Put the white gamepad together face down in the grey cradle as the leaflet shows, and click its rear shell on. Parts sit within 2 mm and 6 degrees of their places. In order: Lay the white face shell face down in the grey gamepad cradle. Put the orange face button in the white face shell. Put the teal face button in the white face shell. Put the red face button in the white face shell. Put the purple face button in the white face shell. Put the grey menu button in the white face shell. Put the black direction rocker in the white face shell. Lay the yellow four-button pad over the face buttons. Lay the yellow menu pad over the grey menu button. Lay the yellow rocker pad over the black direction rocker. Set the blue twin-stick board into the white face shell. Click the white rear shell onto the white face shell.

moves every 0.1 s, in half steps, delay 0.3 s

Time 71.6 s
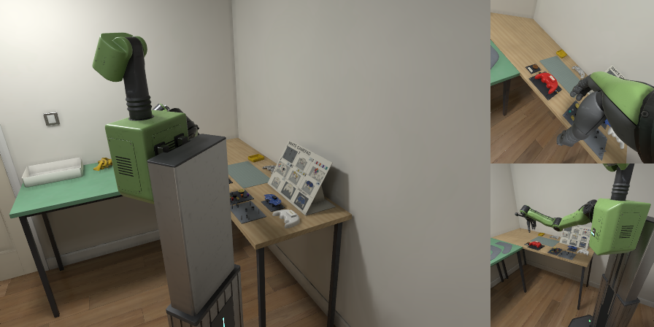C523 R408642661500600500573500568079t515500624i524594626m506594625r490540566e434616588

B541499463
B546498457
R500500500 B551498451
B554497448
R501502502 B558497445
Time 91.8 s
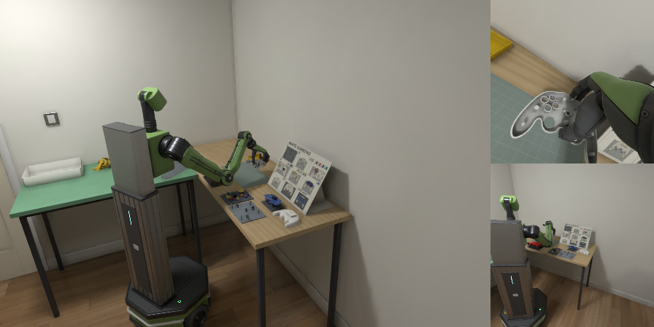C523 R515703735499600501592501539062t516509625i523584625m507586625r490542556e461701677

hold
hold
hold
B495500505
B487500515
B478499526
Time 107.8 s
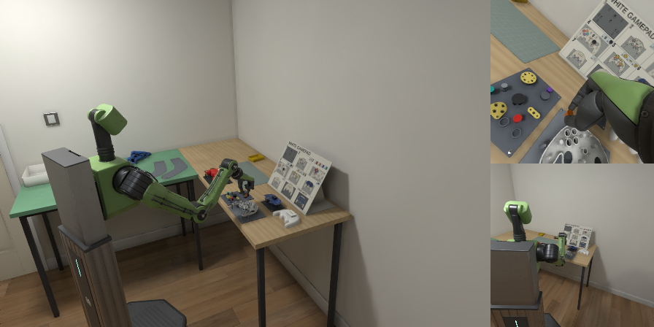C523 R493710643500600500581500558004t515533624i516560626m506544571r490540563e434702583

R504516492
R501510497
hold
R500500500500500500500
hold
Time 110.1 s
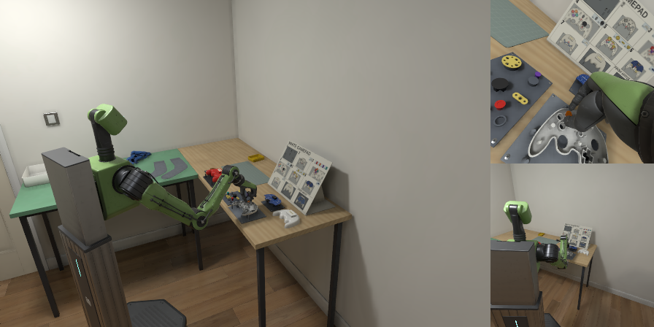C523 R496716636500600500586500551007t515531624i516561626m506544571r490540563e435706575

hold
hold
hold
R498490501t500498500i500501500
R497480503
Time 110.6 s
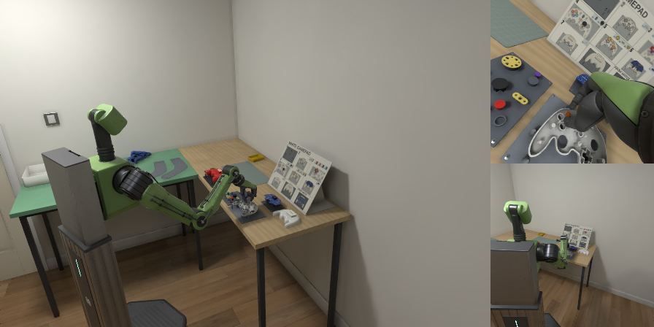C523 R496716636500600500586500551007t515531624i515563626m506544571r490540563e435706575

R490474512500496500500i500503500m500500501r500500501
R479474525500488500500t500499500i500502500m500500502r500500502
R468482540500482500500t500499500m500500502
R458490552500476500500m500500502r500500502
R448498562500472500500m500500502
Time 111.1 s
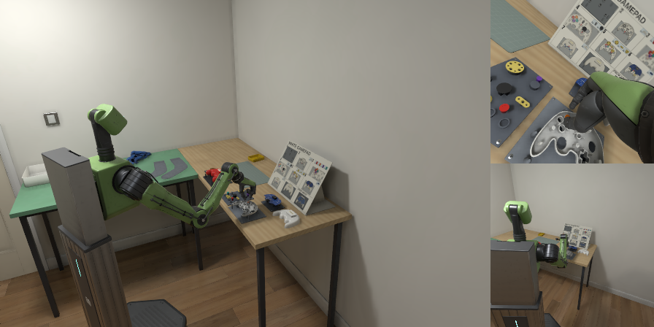C523 R494712638499600500585500553010t515530624i515565626m506544571r490540563e435704577

R445500570500468500500
R440500574500468500500
R439500572500468500500
R444500566500472500500
R452498559502476499500
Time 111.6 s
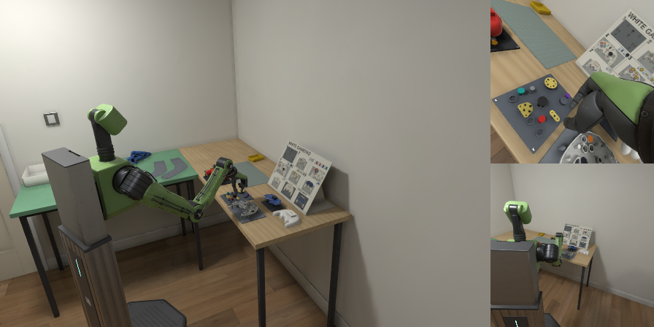C523 R482710654500600500569500573011t515529624i515566626m507544574r490540566e429703587

R459500550502480499500
R468500540500484500500
R476500528500490500500
R484500519500494500500
R491500510
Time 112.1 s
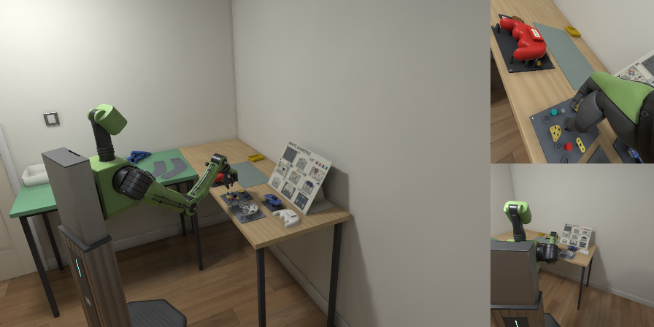C523 R468710670500600500549500587011t515529624i515566626m507544574r490540566e421699598

R497498503500500500500
hold
hold
R499510498
R499522498
R499534498
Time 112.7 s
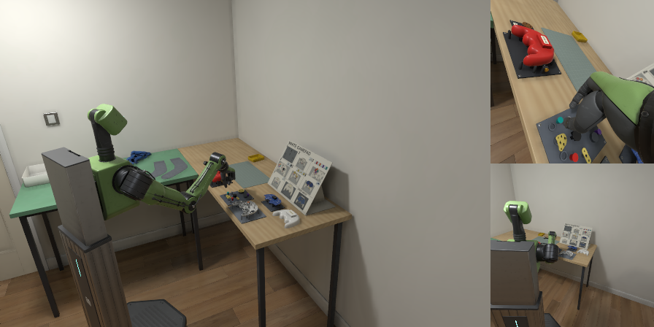C523 R466710673500600500546500589011t515529624i515566626m507544574r490540566e419697600

R499538498
R501534497
R500528500
R500520500502500499500
R500514500
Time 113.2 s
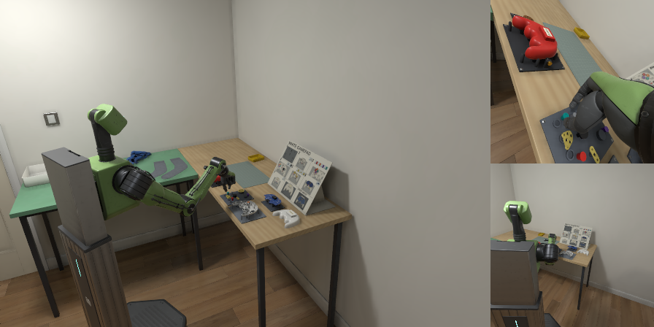C523 R465717673500600500546501589011t515529624i515566626m507544574r490540566e418700598

hold
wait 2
Rt500504500i500495500
hold
Ri500494500
Rt500503500i500494500
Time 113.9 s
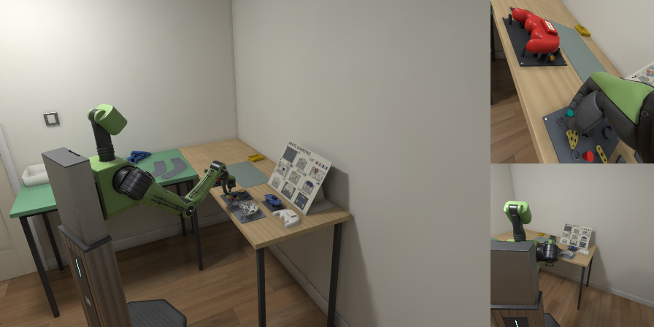C523 R466721673500600500546500589011t515529624i515566626m507544574r490540566e417702597

Rt500503500i501494500
Rt500499500i500498499
Rt501502499i501497498m500500499r500500499
Rm500500498r500500498
Rt501505499i501496499m500500497r500500497
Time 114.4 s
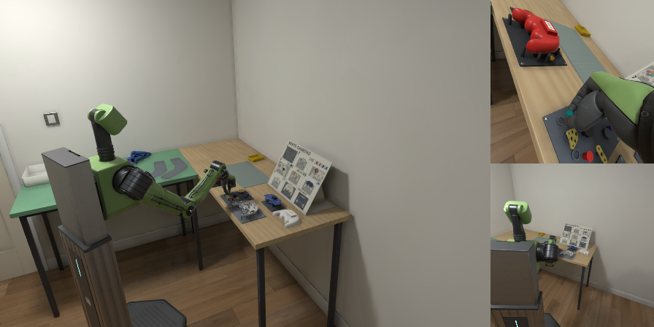C523 R466721673500600500546500589004t515533624i516559626m506544574r490540566e417702597

hold
hold
hold
R500490500
R500478500
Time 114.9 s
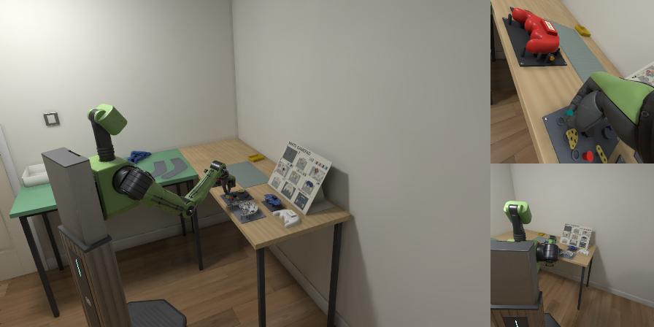C523 R466721673500600500546500589003t515533624i516558625m507544571r490540563e417702597

R501464497500500500500
R504458492500502500500
R518460474500510500500
R534468453500518500500
R546482434498524501500
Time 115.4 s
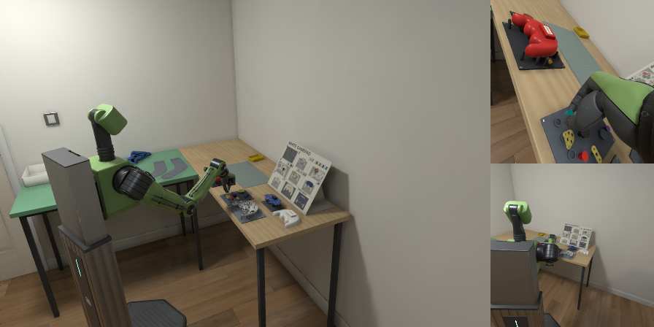C523 R466717672500600500546500589003t515533624i516558625m507544571r490540563e417701598

R552494423498530501500
R554498422500532500500
R554500422500532500500
R555500424500532500500
R552502427500532500500
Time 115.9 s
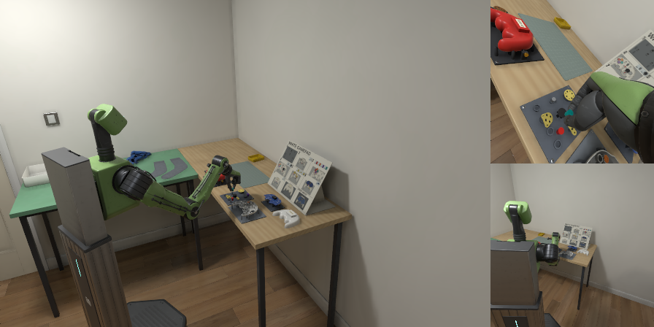C523 R475710659500600500561500579003t515533624i516558625m507544571r490540563e424702592

R546502434498528501500
R538502443498524501500
R532508454500520500500
R523514466500516500500
R514516480
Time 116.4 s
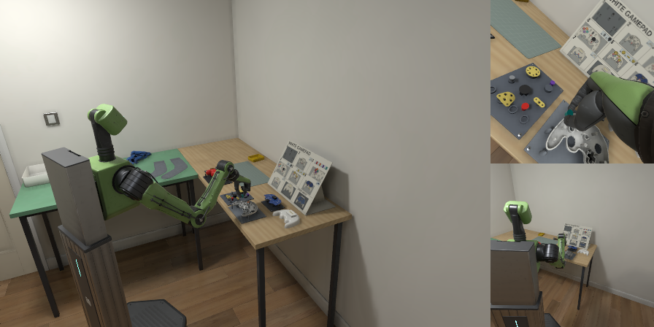C523 R489710639500600500582500557003t515533624i516558625m507544571r490540563e433705578

R505516492
R500512500500500500500
R500504500
hold
hold
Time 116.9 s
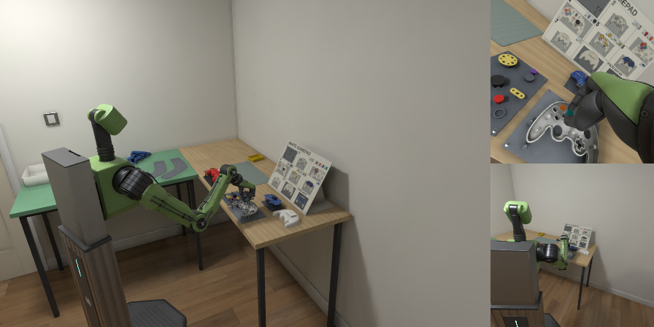C523 R494714631500600500588500547003t515533624i516558625m507544571r490540563e435707572

hold
R501500502
R501502502
R501506502
R498508501
R498506501
hold
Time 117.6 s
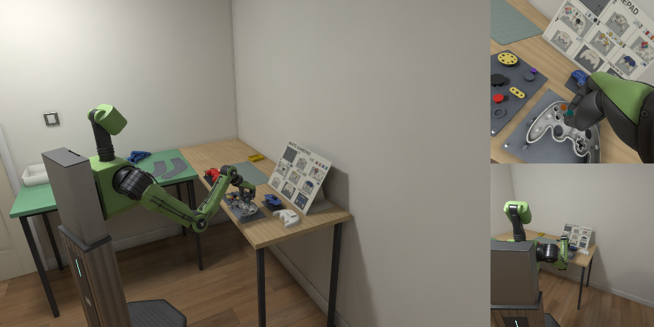C523 R494714631500600500588500547003t515533624i516558625m507544571r490540563e435707572

hold
R500502500i500497500m500500499
Rt500502500i500499500
Rt500499500i500500499m500500501
Rt500498500i500502499m500500501
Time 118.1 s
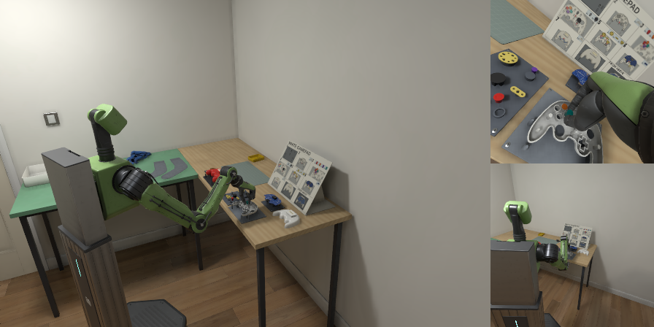C523 R494715631500600500588500547003t515533624i516558625m507544571r490540563e435708572

Rt500497500i500503500
Rt500497500
Rt500499500i500503501
hold
hold
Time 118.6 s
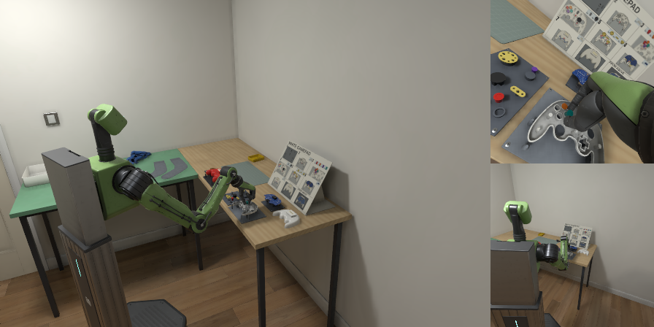C523 R494716631500600500588500547006t515531624i516559625m507544572r490540563e435708572

Ri499502500
R500500500i499501500
Ri499502500m500500501r500500501
Rm500500502r500500502
Rr500500503
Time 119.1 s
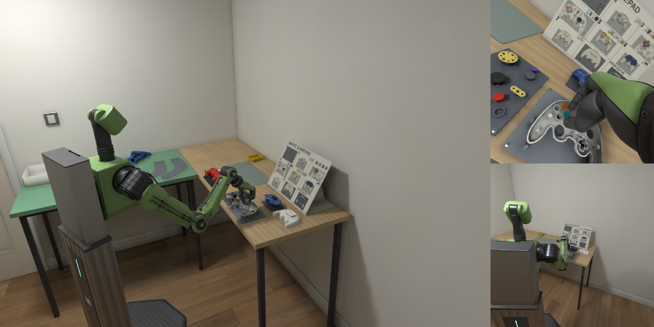C523 R494716631500600500588500547009t515530624i516562626m507544572r490540563e435708572

R500490500t500499500i500502500
R498480501m500500501
R490474512500494500500
R476476528500486500500
R460484543500478500500
R448492556500472500500
R444496562500470500500
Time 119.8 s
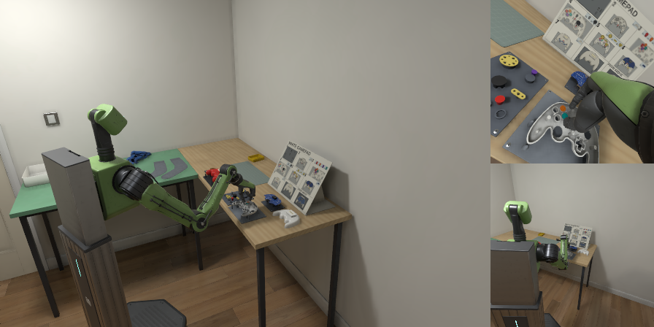C523 R493712632500600500587500549011t515529624i515565626m507544574r490540566e435706573

R444498562500470500500
R450500555500472500500
R459502545500478500500
R470500533500484500500
R479498523500488500500
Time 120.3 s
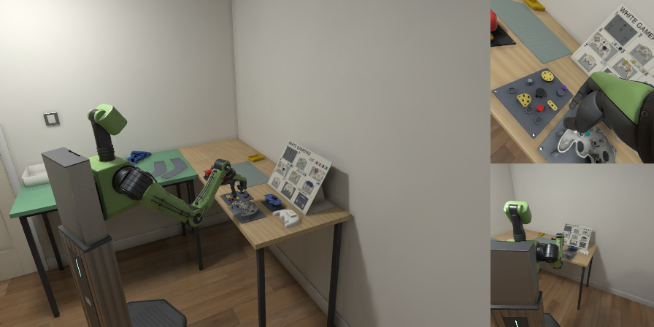C523 R480710647500600500572500569011t515529624i515565626m507544574r490540566e428706584

R487500516
hold
R498500501
hold
hold
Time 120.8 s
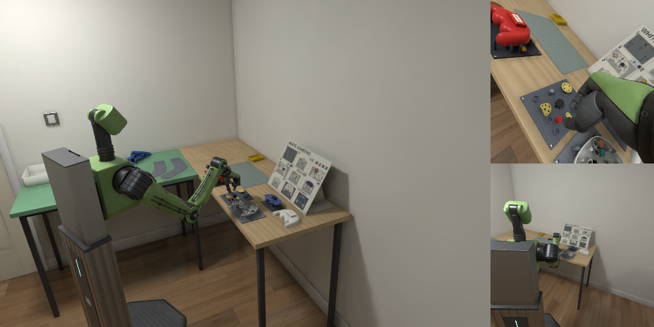C523 R473710655500600500562500579011t515529624i515565626m507544574r490540566e423705590

R500508500
R500518500
R500530500
R502538499
R499538498
R500530500
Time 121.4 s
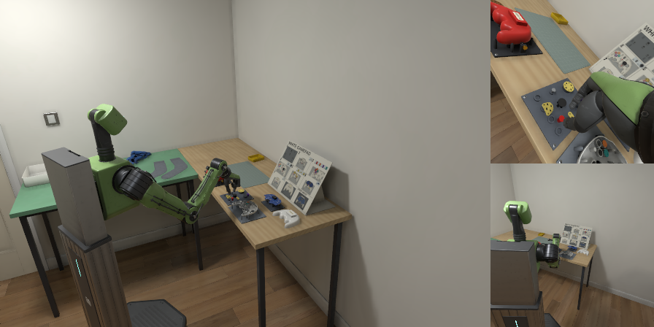C523 R473712655500600500562500579011t515529624i515565626m507544574r490540566e422706589

R500522500
R500514500
R500508500
hold
hold
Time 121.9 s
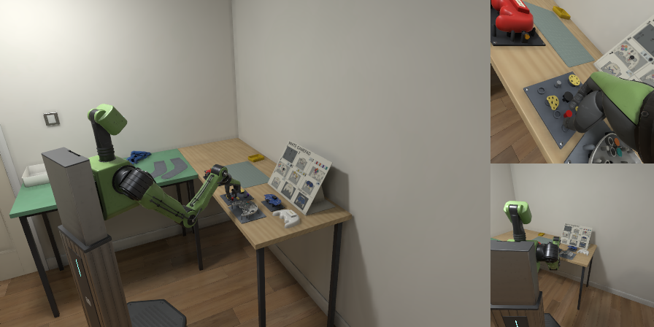C523 R473721655500600500562500579011t515529624i515565626m507544574r490540566e420709586

Rt500502500i500497500
Rt500506500i500494500
Ri500494500
Rt500505500i501493500
hold
Rt500503499i501495498m500500499r500500499
